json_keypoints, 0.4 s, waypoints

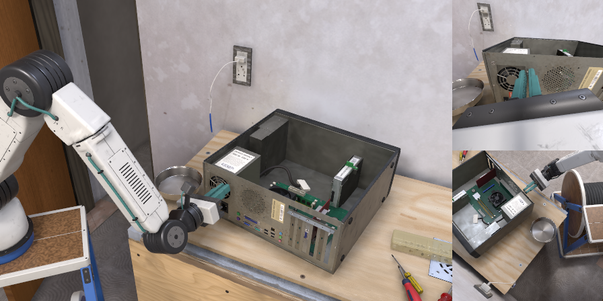R 57 -631 1016, 58 -82 0, -78 -56 28, 7. Camera -808 -350 1725, 80 -27 -54, -31 -95 0
{"arm": {"points": [-12.0, -533.6, 1016.1, 67.8, -624.1, 1012.6, 46.9, -638.9, 1020.0]}}

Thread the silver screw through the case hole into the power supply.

{"arm": {"points": [-4.6, -543.1, 1016.2, 72.6, -635.5, 1013.6, 56.9, -646.6, 1019.1]}}
